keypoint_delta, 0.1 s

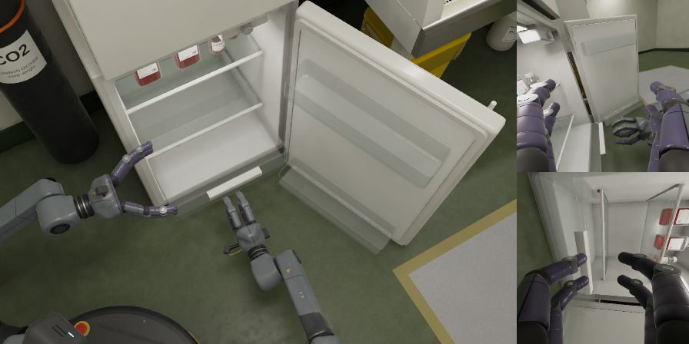R -87 1588 641, -40 13 91, -6 -99 11, 50, tips 22 -35 176, 22 35 176, -22 35 176, -22 -35 176. L -263 1241 570, 91 7 41, 39 22 -89, 151, tips 22 88 176, 22 -88 176, -22 -88 176, -22 88 176. Camera 1839, -1 90 43, 100 1 0

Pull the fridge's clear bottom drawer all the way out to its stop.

R501494499501504499500495500t500500500i500500500m500500500r500500500 L500500500
